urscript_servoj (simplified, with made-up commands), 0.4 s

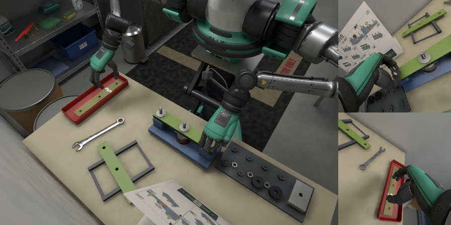R joints 114 86 -107 135 -123 71 -113, 443 -291 945, -1 1 -100, 98 -22 -1, 54, tips 14 12 125, 23 81 125, 7 82 125, -10 40 66, -22 39 59. L joints 104 68 -96 136 56 -75 72, 444 176 949, 0 0 -100, -100 1 0, 29, tips 15 -24 124, 25 -67 125, 6 -68 125, -10 -42 56, -22 -42 51. Torso joints 228. Base. Camera 772 282 1542, -46 -38 -80, -60 80 -3
right: servoj([1.9928, 1.5055, -1.8688, 2.3528, -2.1482, 1.2475, -1.9662])
right: rq_move(110)
right: set_thumb([0.014, 0.012, 0.125])
right: set_index([0.023, 0.081, 0.125])
right: set_middle([0.007, 0.082, 0.125])
right: set_ring([-0.010, 0.040, 0.066])
right: set_little([-0.022, 0.039, 0.059])
left: servoj([1.8226, 1.1926, -1.6824, 2.3668, 0.9833, -1.3056, 1.2570])
left: rq_move(179)
left: set_thumb([0.015, -0.024, 0.124])
left: set_index([0.025, -0.067, 0.125])
left: set_middle([0.006, -0.068, 0.125])
left: set_ring([-0.010, -0.042, 0.056])
left: set_little([-0.022, -0.042, 0.051])
set_torso([0.228])
set_base([0.000, 0.000, 0.0000])

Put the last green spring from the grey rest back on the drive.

right: servoj([1.9384, 1.0919, -1.8768, 2.1223, -2.1685, 1.2634, -1.7320])
right: rq_move(109)
right: set_thumb([0.015, 0.012, 0.125])
right: set_little([-0.021, 0.039, 0.059])
left: servoj([1.8881, 1.2964, -1.6023, 2.3630, 1.1226, -1.3494, 1.1442])
left: rq_move(124)
left: set_thumb([0.015, -0.013, 0.124])
left: set_index([0.023, -0.080, 0.125])
left: set_middle([0.006, -0.080, 0.125])
left: set_ring([-0.010, -0.041, 0.060])
left: set_little([-0.021, -0.040, 0.054])
set_torso([0.230])
